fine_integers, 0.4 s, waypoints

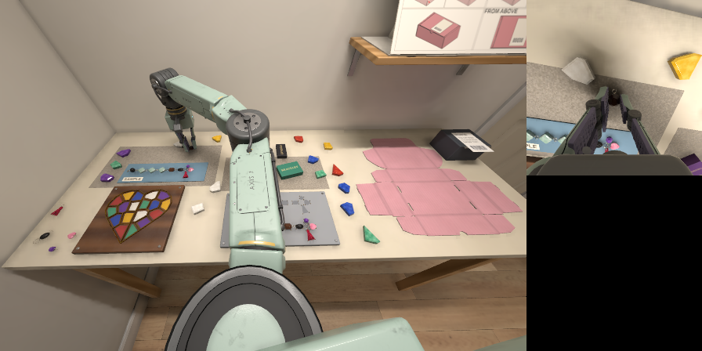R 871 162 811, 0 0 -100, 1 -100 0, 18. Base. Head -11 49. Camera 233 -15 1290, 65 -13 -75, -20 -98 0
87066,16167,81094,31410,103,-15,1792,0,0,0,-1975,8466

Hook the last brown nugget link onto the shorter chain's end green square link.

84145,13525,84045,31317,-2239,15,1472,16,-6,3,-1966,8464
